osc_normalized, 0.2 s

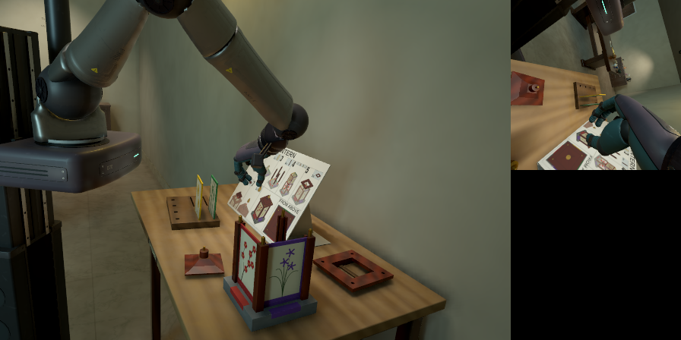R 430 183 1038, 13 48 -87, -91 40 8, 19, tips 15 30 124, 24 64 125, 6 64 125, -10 40 66, -21 39 60. Base. Camera 507 -671 1294, -8 96 -26, 99 10 7

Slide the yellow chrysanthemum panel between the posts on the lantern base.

[-0.171, 0.251, -0.002, 0.007, 0.009, 0.218, 0.60, 0.000, 0.000, 0.000, 0.000, 0.000, 0.000, 0.000, 0.000, 0.000, 0.000, 0.000, 0.000, 0.000, 0.000, 0.000, 0.000, 0.000, 0.000]
